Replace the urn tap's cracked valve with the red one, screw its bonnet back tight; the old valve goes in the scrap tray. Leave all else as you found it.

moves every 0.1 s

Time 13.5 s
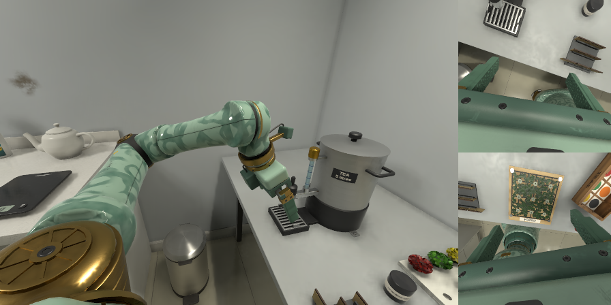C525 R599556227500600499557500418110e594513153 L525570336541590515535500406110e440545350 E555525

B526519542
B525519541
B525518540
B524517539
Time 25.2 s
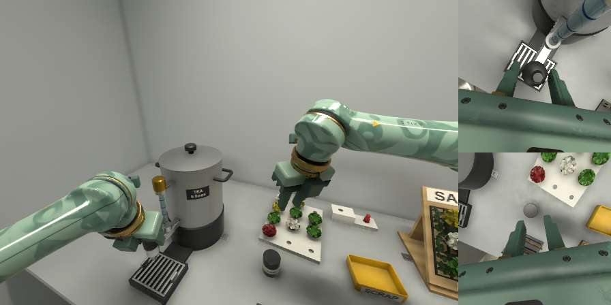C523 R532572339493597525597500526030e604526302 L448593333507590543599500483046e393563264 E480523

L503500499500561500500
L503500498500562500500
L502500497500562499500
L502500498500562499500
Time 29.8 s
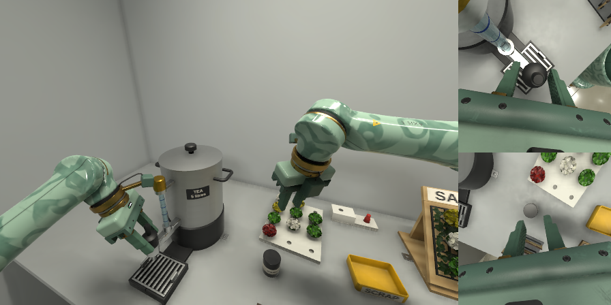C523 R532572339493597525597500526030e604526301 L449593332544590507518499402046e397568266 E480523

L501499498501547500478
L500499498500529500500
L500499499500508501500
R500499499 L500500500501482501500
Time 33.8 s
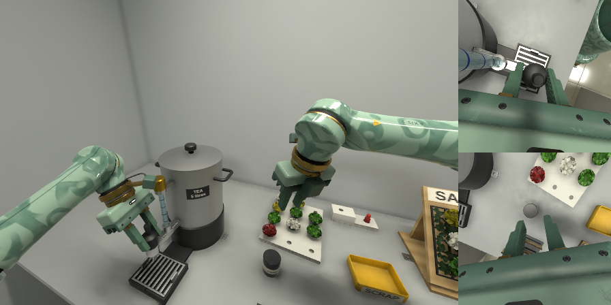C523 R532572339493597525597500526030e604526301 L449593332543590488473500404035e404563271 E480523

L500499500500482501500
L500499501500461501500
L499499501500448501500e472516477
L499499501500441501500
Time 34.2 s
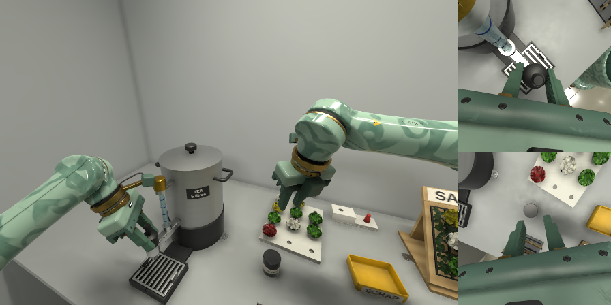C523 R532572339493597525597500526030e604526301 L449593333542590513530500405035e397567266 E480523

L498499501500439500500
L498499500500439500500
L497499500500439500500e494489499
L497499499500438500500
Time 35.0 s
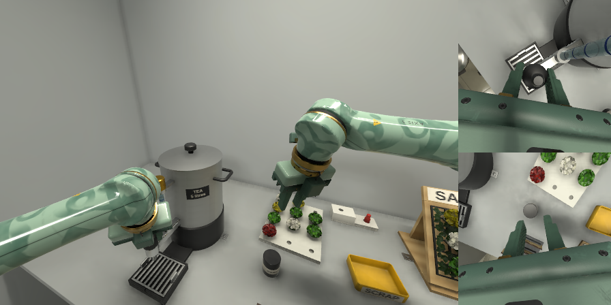C523 R532572339493597525597500526030e604526301 L446593334479590538587500549035e398554269 E480523

L498499497501444501500
L498498497501452501500e533472516
L499498498501470501500
hold
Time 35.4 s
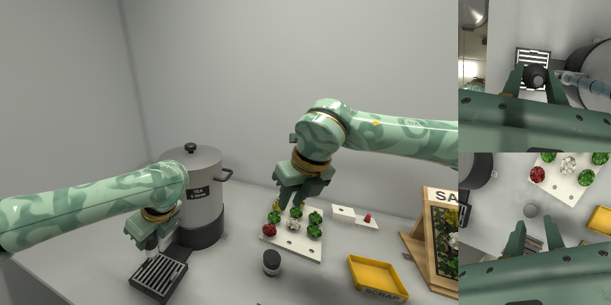C523 R532572339493597525597500526030e604526301 L446593333462590521547500588035e410542276 E480523

hold
hold
L500498499501500500511
L500499499500504500500
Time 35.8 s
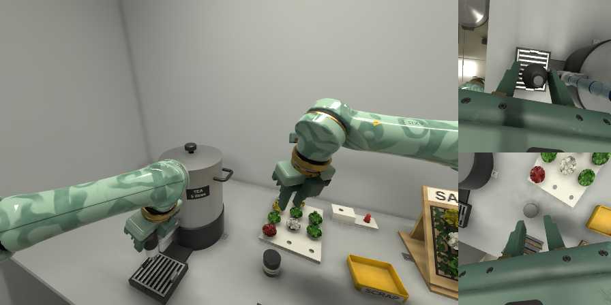C523 R532572339493597525597500526030e604526301 L446592333462590521548499588046e410542276 E480523

L501500500500520501500
L501501501500537500500
L502500500500551500500
L503500500500558500500
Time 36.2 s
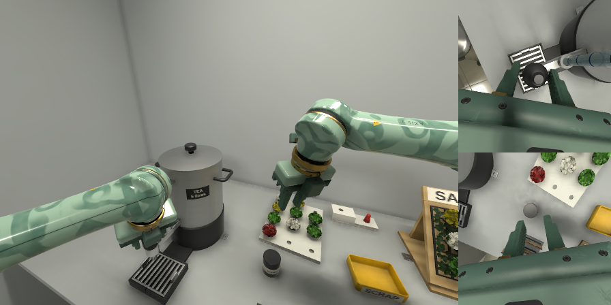C523 R532572339493597525597500526030e604527301 L447593333479590538588500547046e401550271 E480523

L503500500500561500500e471541475
L503500500500561500500
L503500499500561500500
L503500498500562500500
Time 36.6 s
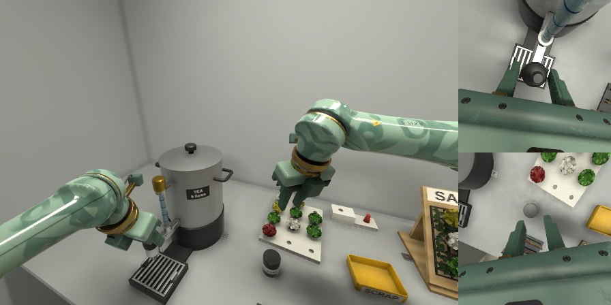C523 R532572339493597525597500526030e604527302 L448593333517590540593500462046e391564262 E480523

L503500498500562500500
L503500498500562500500e509509505
L503499498500562500500
L502499497500561499500
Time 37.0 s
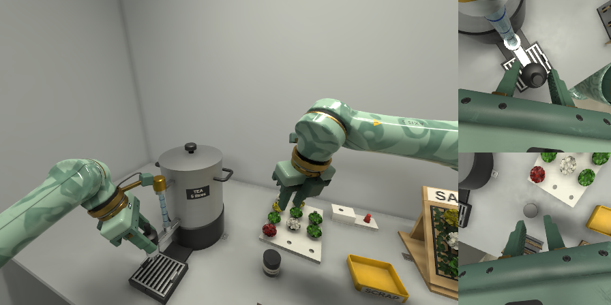C523 R532572339493597525597500526030e604526301 L449593333540590516538500408046e394568263 E480523

L501498497501555499500
L501499498501547500478
L500499499501529501500
L500500499500508501500
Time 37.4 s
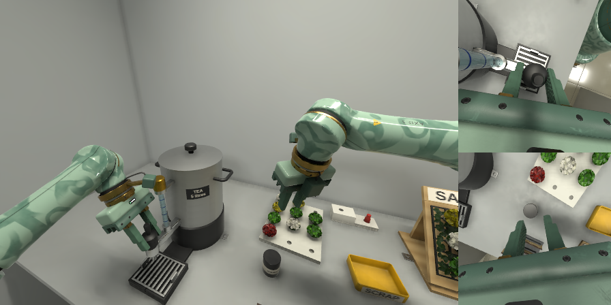C523 R532572339493597525597500526030e604526301 L449593332543590488473500404035e404562271 E480523

L500500500501482501500
L500500501500462501500e477515482
L500500501500448501500
L499500501500441500500
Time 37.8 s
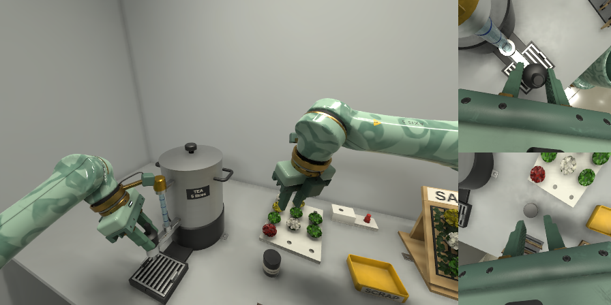C523 R532572339493597525597500526030e604527302 L449593333542590513530500404035e397567266 E480523

L498500501500439500500
L498500500500439500500e486497490
L497500500500438500500
L497500499500438500500
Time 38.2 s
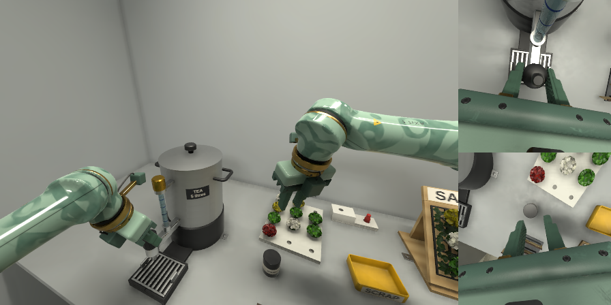C523 R532572339493597525597500526030e604526301 L448592334516590541593500463035e390565261 E480523

L497500498500438500500
L497500498500438500500
L497500497500438500500e528468524
L497500497501439500500
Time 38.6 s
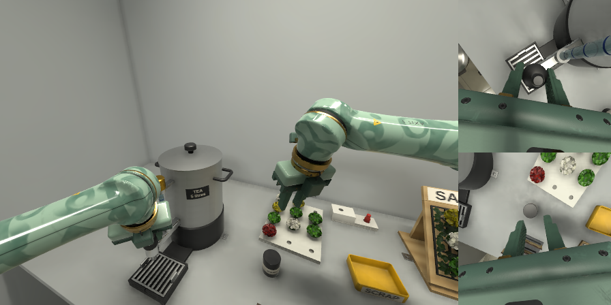C523 R532572339493597525597500526030e604526301 L446592333479590538587500549035e398553269 E480523

L498499497501444500500
L498499497501452501500
L499499498501470501500
L499499499501488501500
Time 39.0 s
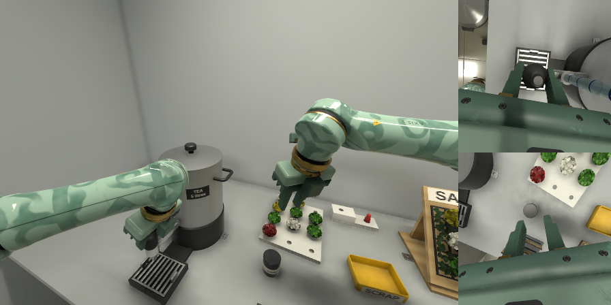C523 R532572339493597525597500526030e604526301 L446592333462590521548500588035e410541276 E480523

hold
hold
L500499499501500501511
L500499499501504501500
L501499500500520500500
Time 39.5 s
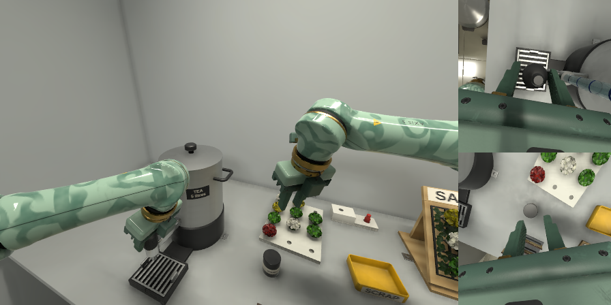C523 R532572339493597525597500526030e604526301 L446592333462590521548500588046e410541276 E480523

L502500500500537500500e475527489
L502501500500550500500
L502501500500558500500
L503500500500561500500
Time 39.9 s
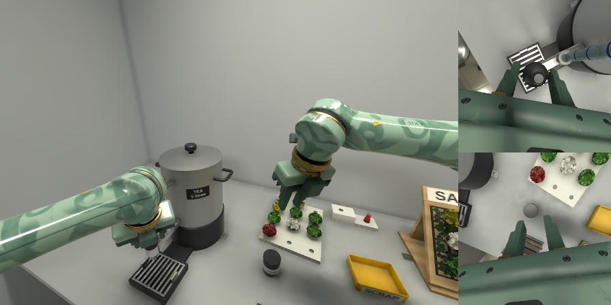C523 R532572339493597525597500526030e604527301 L447592333484590540593500538046e398554269 E480523

L503500500500562500500
L503500500500562500500
L503500499500561500500
L503500498500562500500e501516495
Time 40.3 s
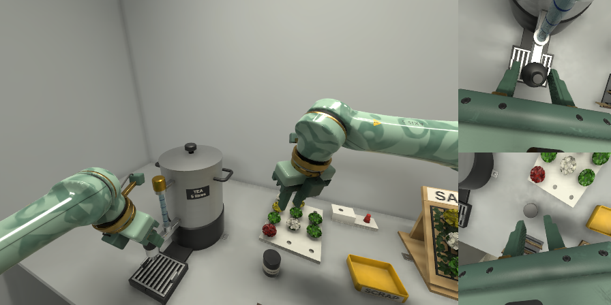C523 R532572339493597525597500526030e604527301 L448592333521590538588500452046e391565261 E480523

L503500497500562500500
L503500497500562500500
L502499498501560500500
L501499498501556499500
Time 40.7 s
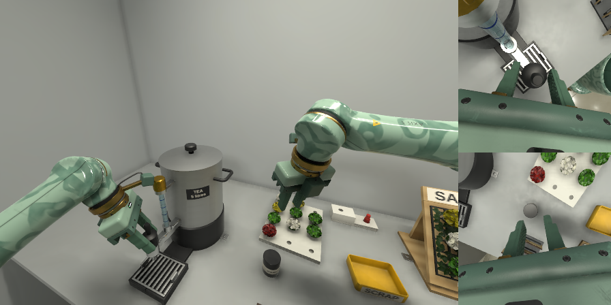C523 R532572339493597525597500526030e604527301 L449593333543590508518500402046e397566266 E480523

L501499497500547500478
L500499498500529500500
L500499499501508501500
L500499500501482501500e489509492
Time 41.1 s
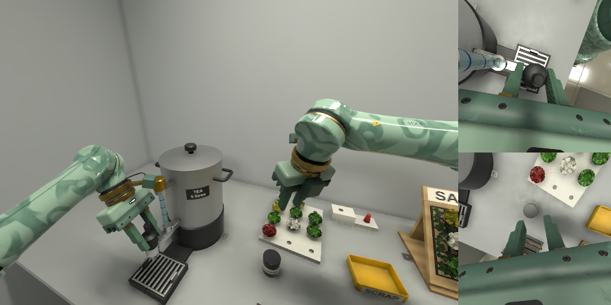C523 R532572339493597525597500526030e604526301 L449593332542590488473500404035e404562271 E480523

L500499501500462501500
L499499501500448501500
L499499501500441500500
L498499501500439500500e478504482
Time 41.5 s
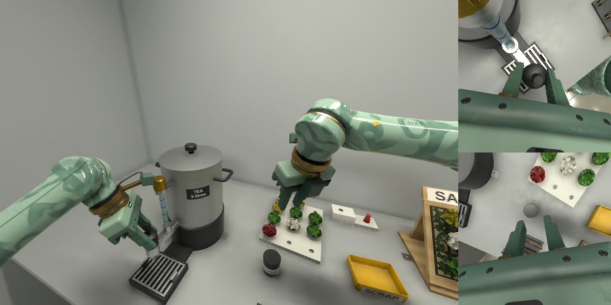C523 R532572339493597525597500526030e604527302 L449593333540590518540500408035e394567263 E480523

L497499500500438500500
L497499500500438500500
L497499499500438500500e503482508
L497499498500438500500
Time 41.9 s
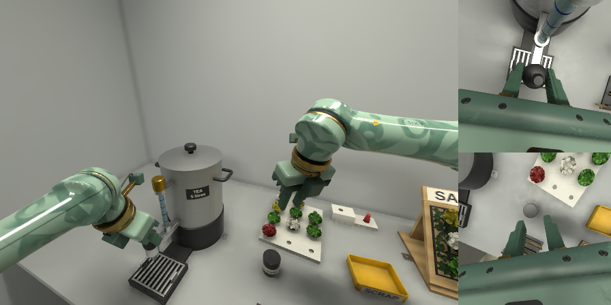C523 R532572339493597525597500526030e604526301 L448592334512590542596500474035e391563262 E480523

L497499498500438500500
L497499497500439500500
L497499497501439501500
L498499497501443501500
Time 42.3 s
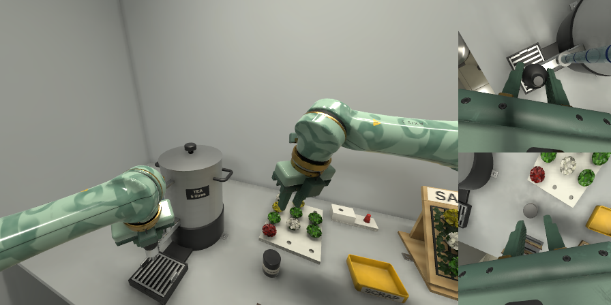C523 R532572339493597525597500525030e604526301 L446592334475590535581500558035e401549271 E480523

L498498497501452501500
L499498498501471501500
L500498499501488501500
L500498499
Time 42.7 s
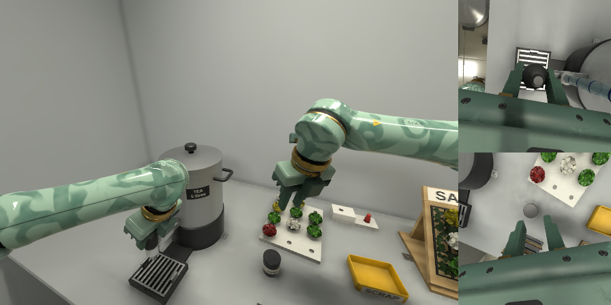C523 R532572339493597525597500526030e604526301 L446592333462590521548500588035e411540276 E480523

hold
L500498499501500501511
L500498499501501501500
L500499499500504500500e496506499
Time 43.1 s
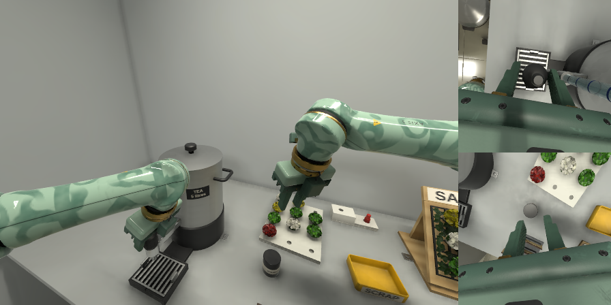C523 R532572339493597525597500526030e604526301 L446592333461590521547500588046e411540276 E480523

L501501500500520500500
L501501501500537500500
L502500500500551500500
L503500500499558500500
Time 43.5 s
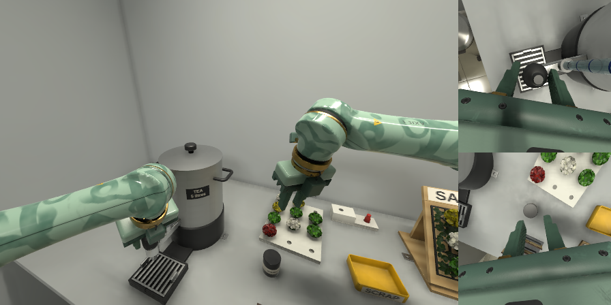C523 R532572339493597525597500526030e604526301 L447592333475590536582500557046e401549271 E480523

L503501500500561500500
L503501500500561500500
L503500499500562500500e484530480
L503499498500562500500
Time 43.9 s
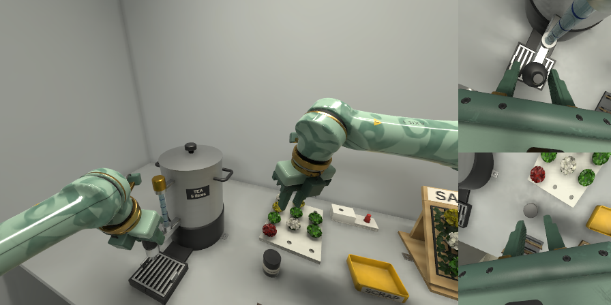C523 R532572339493597525597500526030e604526301 L448592333512590542596500472046e391563262 E480523

L503500498500562500500
L502500498500562500500
L502500498500562500500
L502499497501560499500e525496520
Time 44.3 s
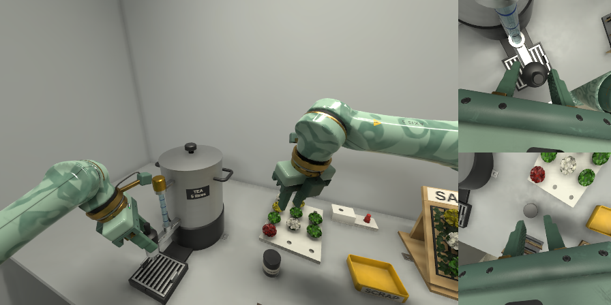C523 R532572339493597525597500526030e604526301 L448592333538590521549499413046e394566263 E480523

L502498497501555499500
L501499497501547500478
L500499499501529501500
L500500499500508501500
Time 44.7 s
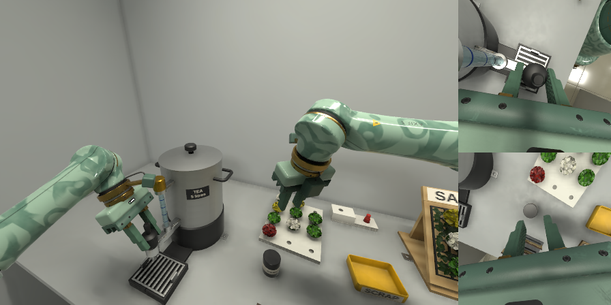C523 R532572339493597525597500525030e604526301 L449592332543590488474500403035e404562271 E480523

L501500500500483501500
L500500501500462501500
L500500501500448501500
L499500501500441501500e472511477
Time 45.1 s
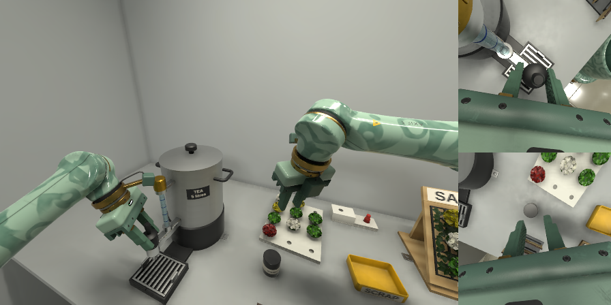C523 R532572339493597525597500526030e604527302 L449592333543590509519500402035e397566266 E480523

L498500501500439501500
L498500500500438500500
L497501500500438500500e494489499
L497501499500438500500
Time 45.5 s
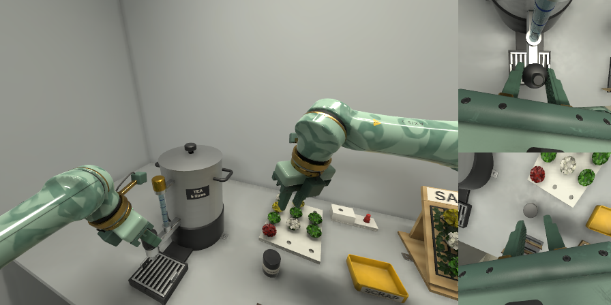C523 R532572339493597525597500526030e604527302 L448592334521590539588500453035e390565261 E480523

L497501499500438500500
L497501498500438500500
L497501498500438500500
L497500498500439500500
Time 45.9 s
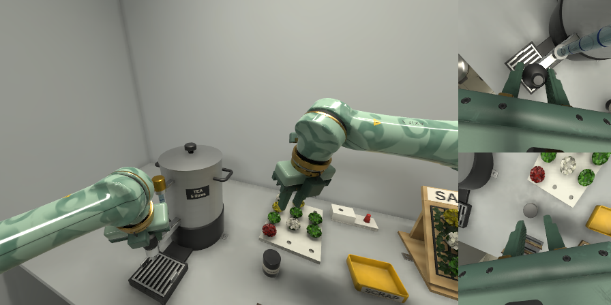C523 R532572339493597525597500526030e604526302 L447592334483590540592500539035e398552269 E480523

L497500498501443501500
L498500498501452501500e533473515
L498500498501471500500
L499500499501489500500
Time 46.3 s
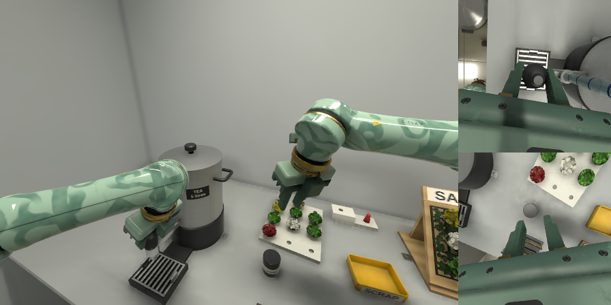C523 R532572339493597525597500526030e603526301 L446592333462590521548500587035e410541276 E480523

hold
hold
L500497500500498500500
L500495500500495500500
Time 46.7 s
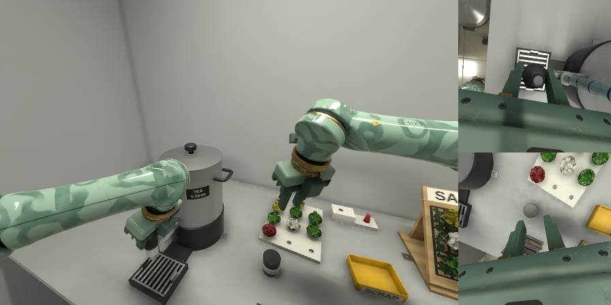C523 R532572339493597525597500526030e604527302 L446592333461590521547500589035e411540276 E480523

L500496499500496500500
hold
hold
L500499500
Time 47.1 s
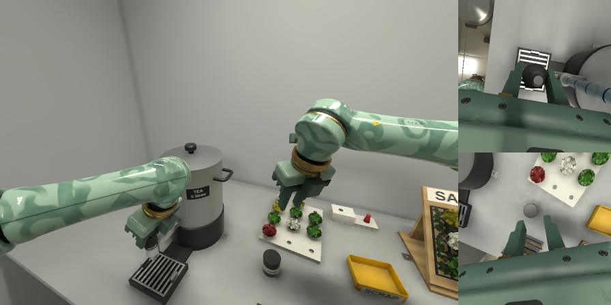C523 R532572339493597525597500526030e604526301 L446591333460590519542500591035e412539276 E480523

R498500499 L500498500500501500500
R486501496 L501496500500506500500
R472502492500501500500 L501493500500513500500
R456503488500502500500 L501490499500521500500
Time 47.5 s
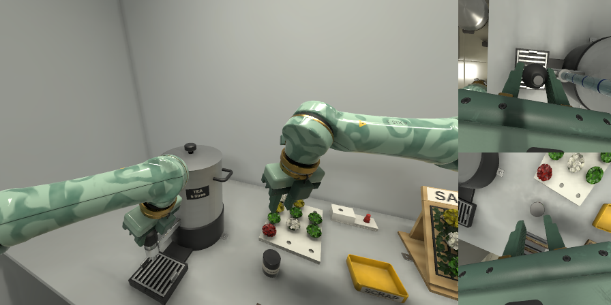C523 R524573337494597525597500524030e599525304 L446589333463590524554500584035e410539275 E480523

R446503485 L501488499500526500500
R441504484500502500500 L500487496500528500500e478512490
R440504484 L497486493500528500500e474514487
R440505484500502501500 L488487484500528500500e466514480
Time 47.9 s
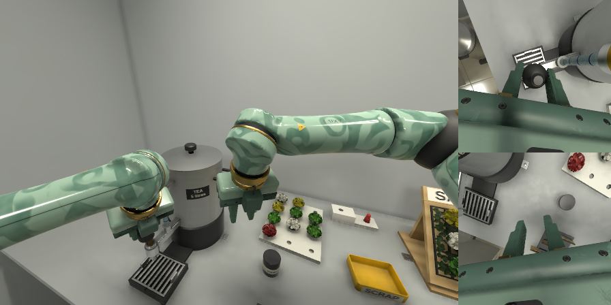C523 R500575331495597525598499522030e578521314 L445583331476590537583500556035e401544271 E480523

R440504483500502501500 L479487476499528500500
R440504483 L472487471499527500500
R440504484500501501500 L469489469499525500500
R440505484500502501500 L463490466499517500500
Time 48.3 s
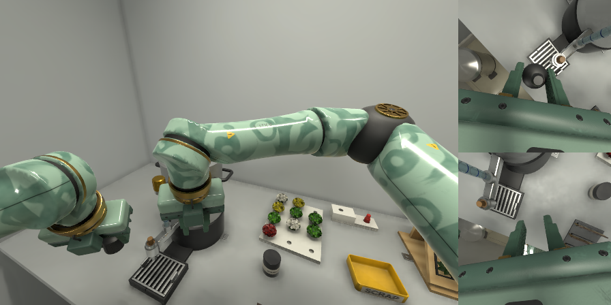C523 R475577325496597525598499519030e552520318 L433578319491590543598500521035e384549258 E480523

R441505485 L456490463499509500500e462506452
R444506488501502501500 L452490462499505500500
R449507494 L451490462499504500500
R464511507500501501500 L451490463499504500500
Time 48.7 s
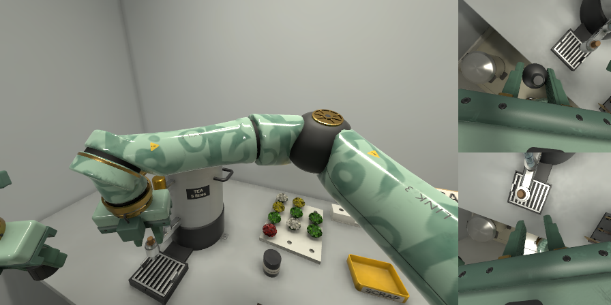C523 R452580321496597525599499517030e529521314 L413574304494589544599500513035e369550236 E480523

R480515519 L454491464499504499500
R491516526 L462493471499503500500
R495513524 L473495479499502500500
R498507515 L485497488
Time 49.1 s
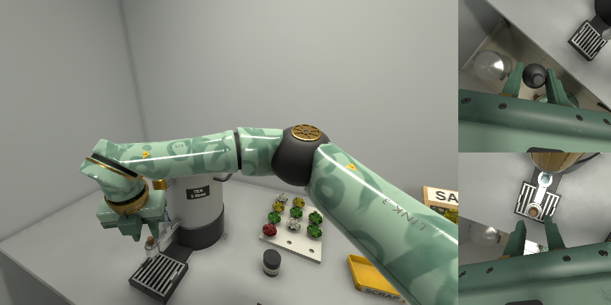C523 R448586330496597525599500516030e523526314 L399571293496590544600500508035e363550215 E480523

R500502506
hold
hold
hold
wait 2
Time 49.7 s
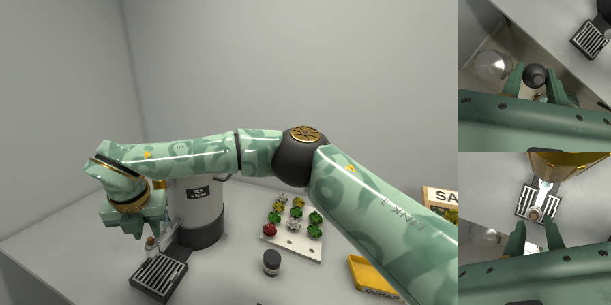C523 R448586331496597525599500517030e523527314 L398571292496590544600500508035e362549213 E480523

R500499499
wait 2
R501499499
hold
R500503502
